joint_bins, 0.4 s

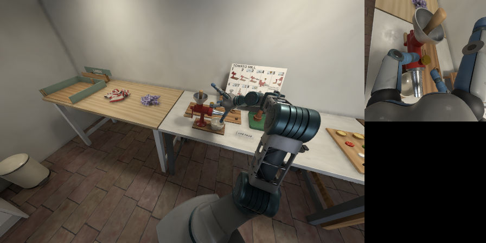R joints 88 -41 16 99 -50 18 70, 566 -340 230, 82 18 -54, 20 -98 -3, 46, tips 0 -32 157, 124 0 138, 0 32 158, -124 0 138. Torso joints 542. Base. Camera 18 131 672, 70 -29 -66, -39 -92 0

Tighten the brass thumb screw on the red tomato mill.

127 127 127 128 129 129 124 73 128 128 128 128 128 128 128 128 128 128 128 128 128 128 128 128
